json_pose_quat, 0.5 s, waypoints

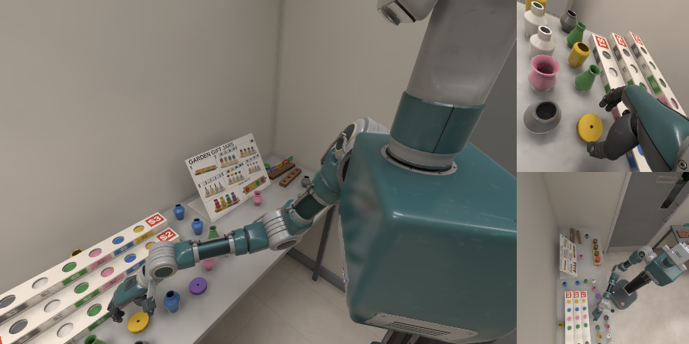R 591 -18 60, 0 1 -100, 94 34 1, 64, tips 15 7 124, 23 87 125, 6 87 125, -10 41 66, -22 39 60. Base. Camera 195 294 780, 15 -84 -53, -98 -19 3
{"arm": {"position": [0.591, -0.018, 0.060], "rotation": [0.003, -0.574, -0.819, -0.005], "gripper": 0.064, "thumb": [0.015, 0.007, 0.124], "index": [0.023, 0.087, 0.125], "middle": [0.006, 0.087, 0.125], "ring": [-0.010, 0.041, 0.066], "little": [-0.022, 0.039, 0.060]}, "base": [0.000, 0.000, 0.000]}

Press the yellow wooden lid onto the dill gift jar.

{"arm": {"position": [0.592, -0.020, 0.022], "gripper": 0.065, "index": [0.023, 0.086, 0.125], "middle": [0.006, 0.086, 0.125], "little": [-0.021, 0.039, 0.060]}}
